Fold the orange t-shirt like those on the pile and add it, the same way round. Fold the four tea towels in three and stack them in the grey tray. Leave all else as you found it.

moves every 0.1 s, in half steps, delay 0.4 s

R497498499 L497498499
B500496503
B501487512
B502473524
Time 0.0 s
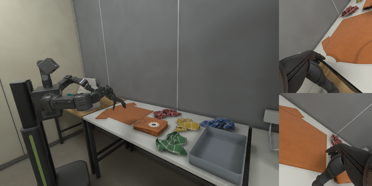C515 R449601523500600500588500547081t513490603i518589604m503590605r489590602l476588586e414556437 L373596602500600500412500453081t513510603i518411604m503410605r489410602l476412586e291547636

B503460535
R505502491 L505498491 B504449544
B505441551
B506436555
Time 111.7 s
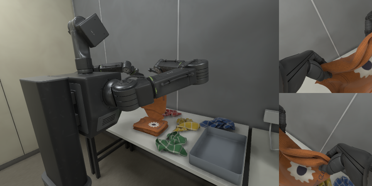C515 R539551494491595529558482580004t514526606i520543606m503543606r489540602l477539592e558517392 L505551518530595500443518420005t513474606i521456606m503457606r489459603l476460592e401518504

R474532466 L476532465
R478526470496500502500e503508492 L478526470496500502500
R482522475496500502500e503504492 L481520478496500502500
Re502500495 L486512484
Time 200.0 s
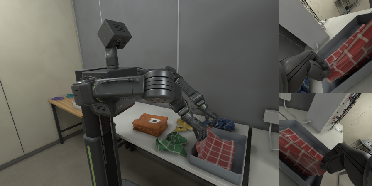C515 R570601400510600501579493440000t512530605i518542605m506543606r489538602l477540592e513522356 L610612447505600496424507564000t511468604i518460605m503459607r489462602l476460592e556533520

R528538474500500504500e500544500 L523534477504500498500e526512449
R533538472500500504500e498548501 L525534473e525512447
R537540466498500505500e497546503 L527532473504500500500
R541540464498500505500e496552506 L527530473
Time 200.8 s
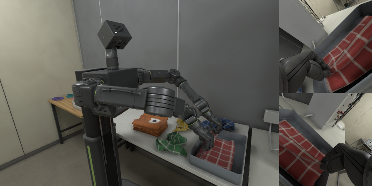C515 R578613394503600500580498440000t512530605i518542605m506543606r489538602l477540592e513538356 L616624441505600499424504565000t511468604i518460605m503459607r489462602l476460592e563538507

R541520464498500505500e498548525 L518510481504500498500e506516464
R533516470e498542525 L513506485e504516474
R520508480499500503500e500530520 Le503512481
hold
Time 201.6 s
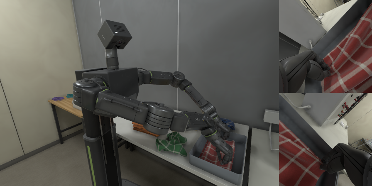C515 R591622383497600499580502440000t512530605i518542605m506543606r489538602l477540592e512551360 L623630435505600502424502565000t511468604i518460605m503459607r489462602l476460592e566541497

hold
R499498498t504529486i498485493m499491495r500502500l500502500 L498498496t504475488i498513494m501508495r500497501l499497501
R501498497t502514494i499500499m498501498r499510501l498509501 L500498496t502494497i500495500m500492499r499489502l497487502
R501498497t500495499i500513500m498513499r499517501l498518501e498514505 L504500494t501516501i500474503m500474501r498471502l498474501
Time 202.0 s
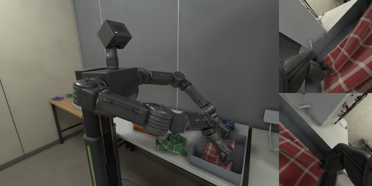C515 R592622383497600498580501440000t512530605i518542605m506543606r489538602l477540592e512552361 L624630435505600502424502565000t511468604i518460605m503459607r489462602l476460592e566542496

R500498496t501487499i500518500m499516499r500517500l500518500e498518505 L504500494t502525501i500470501m501472499r499469500l501473500
R500498496t500483500i500518499m499515499r501510499e495518504 L503498492t502527501i499473499r500479499l502481499
R502498495t500489501i500510500m499508500r501508499l501506499e496514506 L503498492t501515499i500487497m501490498r502490498l501490498
R502496495t500497500i500503500l501504499e499512507 L504498494t500505499i500494498l502495498
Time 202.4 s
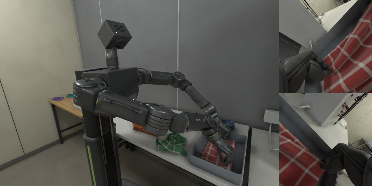C515 R592622383497600498580501440001t512532604i517545606m504547605r488547603l475548593e512553361 L624630435505600502424502565004t511469604i518455606m502450607r488450604l473448594e566542496

R502496495i500499500e499514507 L504498494
Rt500501500 L504498494
R500498496 L505498491
R500498496 L505498491
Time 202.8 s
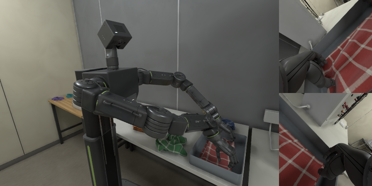C515 R593622382497600498580501440032t513517605i518562605m503561605r489560602l476561592e511555361 L625630434505600502424502565052t513493604i518429606m503429605r489428602l476429593e566542494

L503498492e502510486
L503498492e501514488
L504498494e501514488
L504498494e501512488
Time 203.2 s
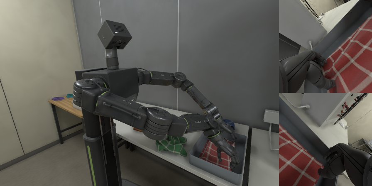C515 R593622382497600498580501440030t513518604i517561605m503561605r489561602l477563591e511556361 L627630433505600502424502565053t513493604i518428605m503428605r490428602l478429593e567542493

L504498494
L503498492
L503498492
hold
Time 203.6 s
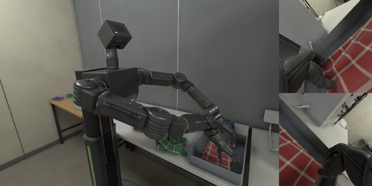C515 R594622381497600498580501440030t513518605i517561605m503561605r489561602l477563591e511556362 L628630432505600503424502565053t513493604i518428605m503428605r490428602l478429593e567543491

hold
L497498499
hold
hold
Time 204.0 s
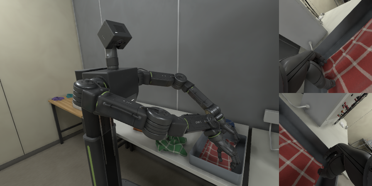C515 R594622381497600498580501440030t513518605i517561605m503561605r489561602l477563591e511556361 L629630430505600503424502565053t513493604i518428605m503428605r490428602l478429593e567544489

hold
hold
hold
L494498501501500502500
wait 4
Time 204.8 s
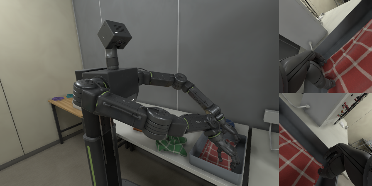C515 R594622381497600498580501440030t513518605i517561605m503561605r489561602l477563591e511556361 L629630430505600502424502565053t513493604i518428605m503428605r490428602l478429593e567544489

R496490500t500497500i500503500m500503500r500503500l500503500 L495496498498500496500t500495500i500503500m500503500r500503500l499498499
R494482501502498499500t500493500i500507500m500506500r500507500l500507500 L494496496498500495500t500490500i500509500m500508500r500508500l499504499
R492472501501496497500m500506500 L495496494495500494500t500487500i500512500m500512500r500512500l499507499
R492466501 L496496491495500494500t500488500i500512500m500512500r500512500
R492462501501496497500 L496496491495500494500t500490500i500512500m500512500r500512500l500508499
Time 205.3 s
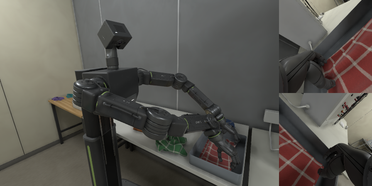C515 R594622381497600498580501440030t513518605i517561605m503561605r489561602l477563591e511556361 L629630431504600503424502565053t513493604i518428605m503428605r490428602l478429593e567544489

R490460502503498497500 L498496490495500494500t500497499i500503499m500501499r500506500l500508500
R488460503503498497500 L499498492495500494500t501485496i500508498m500504498r500506500l500509500
R488460503503496497500 L500498491494500492500t500498500i500502500m500503500r500502500l500502500
R486462504501490497500 L502498490494500492500l500502500
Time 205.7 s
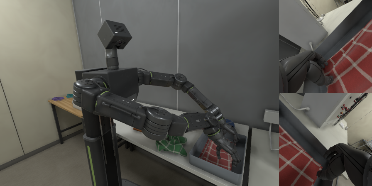C515 R593617382498600499581501441043t513512605i518567605m503567605r489568602l477569591e510554358 L629630429508600500424506565026t513480604i518441605m503441605r490441602l477436592e567545490

R484464503501484497500 L504498489492500492500t500502501m500500501r500503500l500504500
R477466503499480498500 L504498489492500492500t501487496i500507498m500503499r500504500l500506500
R473464503499478498500 L504498489492500492500t500499500i500501500m500501500r500501500l500502500
R468464506499476498500e485478461 L502498490494500492500t501492498i500505499m500504499r500503500l500503500
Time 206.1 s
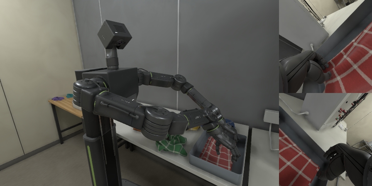C515 R592611382500600500582500443044t513511605i518567605m503568605r489568602l477570591e509552354 L630630428511599498424510564012t513472603i518448605m503446605r490447602l477444592e566547492

R463464506499476498500 L499496492495500494500t499508502i500496501m500499500r500497500l500497500
R460464504499476498500 L498488495t499506502
R457464506499476498500 L495476498499502498500m500498501
R455464507499476498500 L493458499
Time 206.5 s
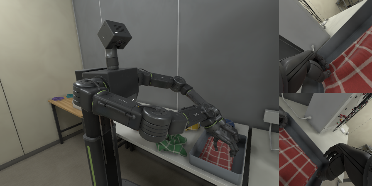C515 R589607383501600500587499450044t513511605i518567605m503568605r489568602l477570591e508550349 L631630426515599494425515564004t514466602i518451604m503448605r490450602l476449592e565549492

R454466510499478498500 L492442501500504500500
R454470510499478498500 L492432501501504502500
R457474511499478498500 L490430502501504502500e507440515
R468482508 L492448501e507458506
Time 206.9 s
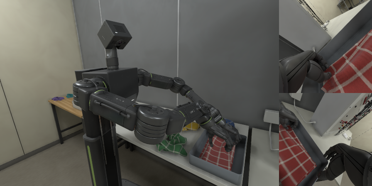C515 R583600384503600499593497464044t513511605i518567605m503568605r489568602l477570591e503546340 L631628425517598492425518564014t512473604i518447605m503447605r490447602l476446592e565550494

R480488504500490500500
hold
hold
hold
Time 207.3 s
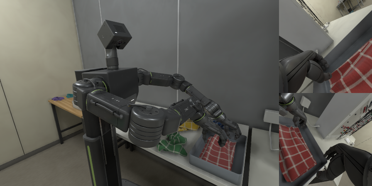C515 R577596385504600499597496474044t513511605i518567605m503568605r489568602l477570591e500544336 L631619426517598492426518565014t512474605i518447605m503447605r490447602l476446592e565544496

hold
hold
R485494505502492499500 L491474504501508502500
R474490510501486497500 L487450510501516502500
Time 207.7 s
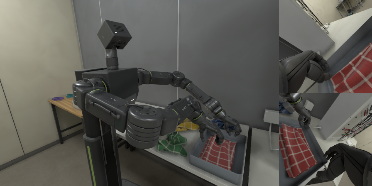C515 R575595386504600499598496478044t513511605i518567605m503568605r489568602l477570591e499543335 L630615426517598492427518566014t512474605i518447605m503447605r490447602l476446592e566541497

R465488515499480498500e486490482 L478428521501522502500
R463490516499478498500e486488482 L470418526501524502500e488440542
R465492520499476498500e491490489 L463414536500524504500e481448556
R469496523500474500500 L457414541500524504500
R469498525500472500500 L451414543500526504500
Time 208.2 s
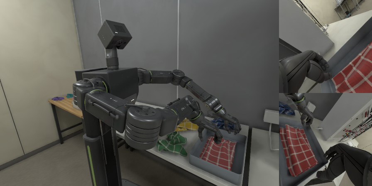C515 R573594387505600500598495483044t513511605i518567605m503568605r489568602l477570591e498543334 L629611426515598491430517569014t512474605i518447605m503447605r490447602l476446592e566538498

R468498527500472500500 L447414548500526504500
R467498528500472500500 L445418549500526504500
R466498531500472500500 L444424551500526504500
R466500533500472500500 L444436551500526504500
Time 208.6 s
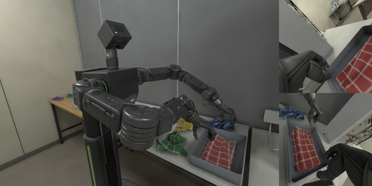C515 R567593391505600500600495498044t513511605i518567605m503568605r489568602l477570591e495542331 L623596433512599490440516579014t512474605i518447605m503447605r490447602l476446592e562527510

R466500533500472500500 L447448552500526504500
R466500533502472499500 L446460550502526504500
R466498533502472499500 L444466551502526504500
R466498533500472500500 L441472555503526503500
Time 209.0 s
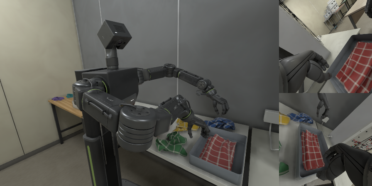C515 R563593395505600500599495512044t513511605i518567605m503568605r489568602l477570591e494541329 L616586440509599488450515585014t512474605i518447605m503447605r490447602l476446592e556526519

R468498532500472500500e503488501 L438474558503526503500
R470498531500472500500e503490501 L435478562505528502500
R472500530500472500500e503492501 L435480562503528503500
R474500529501472502500e503494501 L435482562503528503500
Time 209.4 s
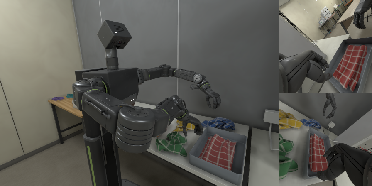C515 R558593400506600501596494527044t513511605i518567605m503568605r489568602l477570591e493542329 L608579448506599487462514592014t512474605i518447605m503447605r490447602l476446592e549527529

R475500527501472502500e503494501 L438484558503526503500
R477498523500472500500e502490499 L441484555504526500500
R478498521500472500500 L448486550504526500500
R481498517502472499500 L453488543504526500500
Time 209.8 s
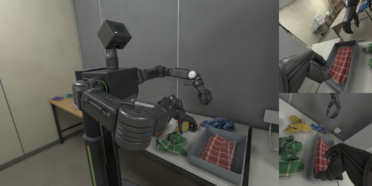C515 R553593405505600502591494542044t513511605i518567605m503568605r489568602l477570591e494540329 L598576458504599489476512596014t512474605i518447605m503447605r490447602l476446592e541529537

R484500514500474500500 L463492534503526503500
R491500509500480500500 L477494521503520501500
L487496510
R496498502
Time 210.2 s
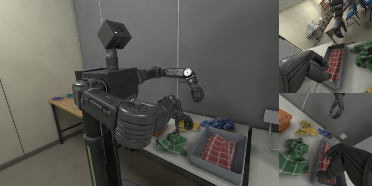C515 R550593409505600503583495556044t513511605i518567605m503568605r489568602l477570591e494539329 L589574466502599490490510599014t512474605i518447605m503447605r490447602l476446592e533531542

hold
hold
R502512504497496497500t500502500i500498500m500498500r500498500l500498500
R506530508492492492500t500506500m500499500
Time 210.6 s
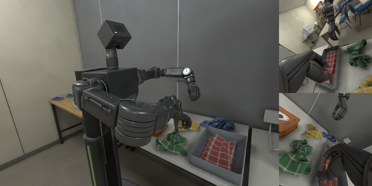C515 R549593411504600503577495564044t513511605i518567605m503568605r489568602l477570591e494538329 L585573470500600491500509600014t512474605i518447605m503447605r490447602l476446592e530532544

R512548512489488490500t500501500m500498500
R515562515486486489500
R519570518486484489500t500498500
R520576520486484489500
R519578518488486488500e523538538
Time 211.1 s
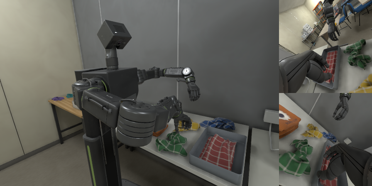C515 R549595411505600502575495566041t513513605i517566605m503567605r489567602l477568591e495538329 L585573470500600491501509600014t512474605i518447605m503447605r490447602l476446592e530532544

R518578516488486488500e517542534
R516578512489488490500e515542535
R514576511490490491500e510546533
R512572508492492492500e507544530
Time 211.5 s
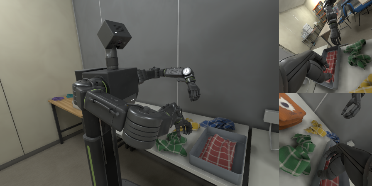C515 R553605414511599495569496572040t512513605i517566605m503566605r489566602l477568591e498544334 L585573470500600491500509600014t512474605i518447605m503447605r490447602l476446592e530532544

R509566505492494492500e502542525
R505554502e501536522
R501546502e498530516
R498536501
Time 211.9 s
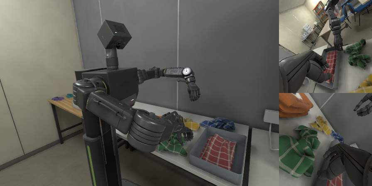C515 R556618416517598490564497577040t512513605i517566605m503566605r489566602l477568591e501551340 L585573470500600491500509600014t512474605i518447605m503447605r490447602l476446592e530532544

R497530499
R497524499
R497518499
R498510501
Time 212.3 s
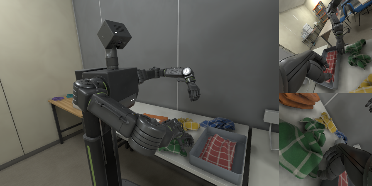C515 R558628417520597487562497579040t512513605i517566605m503566605r489566602l477568591e501557343 L585573470500600491500509600014t512474605i518447605m503447605r490447602l476446592e530532544

hold
hold
Rt501501500
hold
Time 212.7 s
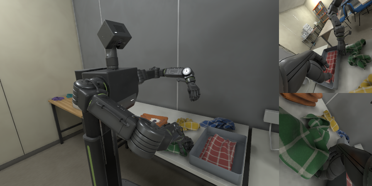C515 R558633417521597487562497579040t512513605i517566605m503566605r489566602l477568591e500560344 L585573470500600491500509600014t512474605i518447605m503447605r490447602l476446592e530532544

hold
R498502496t501505500i500495500m500495500r500495500l500494500
R498502495
Rt501505500m500495500r500495500l500494500
R496502495t501505500i500496500m500495500r500495500l500494500
R496502495i500496500m500495500r500495500l500495500
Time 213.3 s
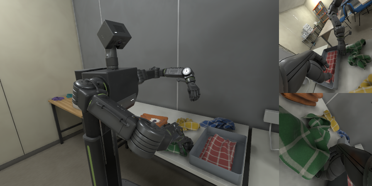C515 R558633417521597487562498579041t512512604i517566605m503566605r489566602l477568591e501560345 L585573470500600491500509600014t512474605i518447605m503447605r490447602l476446592e531532544

R496502495t501504500i500496500m500495500r500495500l500495500
R496504495t501505500i500495500m500495500r500495500l500495500
R495504494i500495500m500495500r500495500l500495500
Rt501505500i500495500m500495500r500495500l500495500
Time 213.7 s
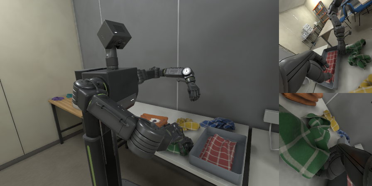C515 R557633417521597487562498579032t512516604i517561605m503559605r489560602l477560592e500560344 L585573470500600491500509600014t512474605i518447605m503447605r490447602l476446592e531532544

R497504493t501505500i500494500m500495500r500495500l500495500
R497504493t501505500i500494500m500495500r500495500l500495500
R496504491t500505500i501493499m500495500r500495500l500495500
Rt500505500i501492499m500495500r500495500l500495500
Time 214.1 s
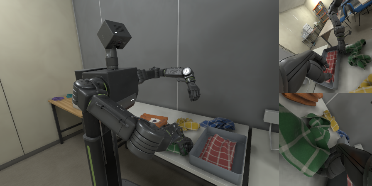C515 R557633416521597487561497579022t512521604i517558606m503553605r489554602l477554592e500560344 L585573470500600491500509600014t512474605i518447605m503447605r490447602l476446592e531532544

Rt500505500i500492499m500495500r500495500l500495500
Rt500505500m500494500r500495500l500495500
Rt500505500i500493500m500494500r500494500l500495500
Rt500505500i500494500
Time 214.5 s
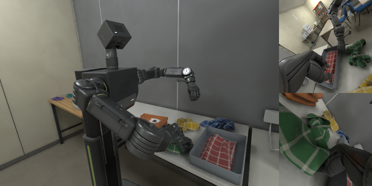C515 R557633416521597488561497579012t513526604i517554606m503547605r489548602l477548592e500560343 L585573470500600491500509600014t512474605i518447605m503447605r490447602l476446592e531532544

Rt500505500i500492499
Rt500506500i500491498
Rt500506499i500491497
Rt501509498i500493498m501497499
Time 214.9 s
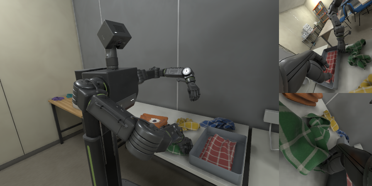C515 R557633415521597488561497579001t512531605i517549606m503541606r489541603l476542592e499560343 L585573470500600491500509600014t512474605i518447605m503447605r490447602l476446592e531532544

Rt502519492i499487495m501494497
Rt504528486i498482492m501491495
Rt504531482i497479490m501491494
Rt504530483i497480491
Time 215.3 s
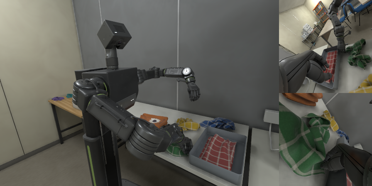C515 R557633415521597488561497579000t512534606i518545606m503539606r489539602l476540592e499560343 L585573470500600491500509600014t512474605i518447605m503447605r490447602l476446592e531532544

hold
R497500497501500502500
R495488498502502504500
R496474500504502505500
